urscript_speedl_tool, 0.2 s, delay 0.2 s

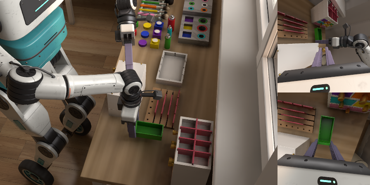R -14 1024 704, 4 100 5, -17 5 -98, 49. L -29 887 835, 5 58 -81, -1 -81 -58, 15. Base. Camera 1090, 0 76 65, 100 0 0

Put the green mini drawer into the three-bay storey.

speedl(in_tool([-0.050, -0.029, -0.096, 0.24, -0.21, 1.14]), a=5) # right
rq_move(177) # right
speedl(in_tool([-0.030, 0.019, 0.074, -0.16, -0.01, -0.04]), a=5) # left
rq_move(255) # left
set_base([0.000, 0.000, 0.00])
